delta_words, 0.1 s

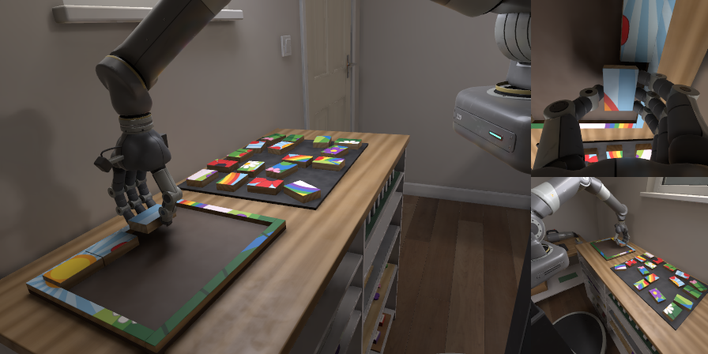R -262 323 684, -3 100 2, -86 -4 50, 48, tips 0 -36 176, 30 35 178, 0 35 178, -30 35 178. Base. Camera 385, -3 36 93, 100 8 0

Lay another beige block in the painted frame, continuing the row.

R right 1 down 13 cw 1 tipright 1 close 15t500524493i500485497m500485497r500486497 B500500500
